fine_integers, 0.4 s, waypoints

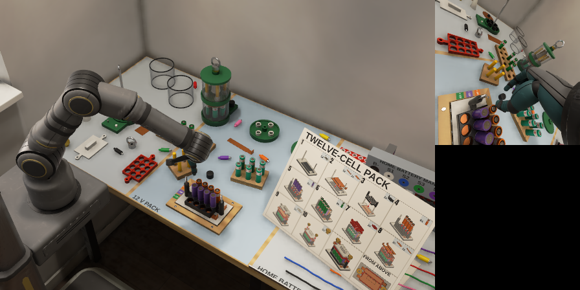R 362 -271 938, 0 0 -100, 78 62 0, 15, tips 13 19 104, 13 59 105, 5 36 62. Base. Camera -459 -913 2029, 60 40 -69, 56 -83 0
36169,-27146,93834,13700,28269,-36,1534,1264,1948,10404,1268,5864,10510,542,3620,6205,0,0,0

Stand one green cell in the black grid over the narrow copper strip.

48352,-18051,94219,20769,23499,40,1552,1278,1922,10407,1261,5868,10507,536,3608,6157,1,-2,-1
